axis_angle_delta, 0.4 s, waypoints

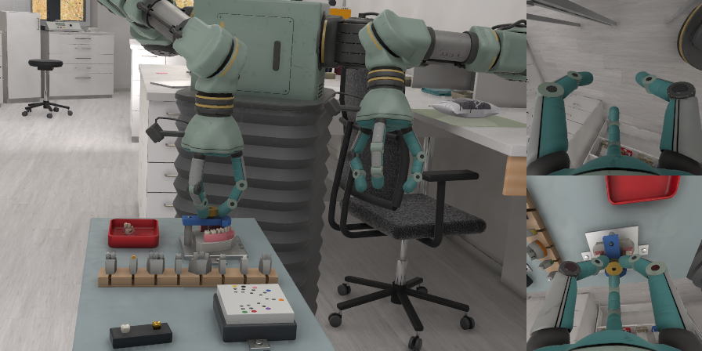R 544 38 71, 0 -1 -100, -96 26 0, 19, tips 0 -17 146, 14 8 146, -16 9 146. L 469 302 122, 32 7 -94, -57 -78 -25, 70, tips 0 43 147, 37 -21 147, -37 -22 147. Base. Camera 1608 322 381, -96 -18 -22, -20 98 6

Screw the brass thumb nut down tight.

right position: 0.0 0.2 0.2; rotation: 0.00 0.00 -1.00 58.5; gripper: 0.4; thumb: 0.0 1.3 -0.6; index: -1.8 -0.5 -0.9; middle: 1.5 -1.3 -1.0
left position: 0.0 0.0 0.0; rotation: -0.96 -0.29 0.05 0.1; gripper: 7.0; thumb: 0.0 0.0 0.0; index: 0.0 0.0 0.0; middle: 0.0 0.0 0.0
base: 0.0 0.0 0.0
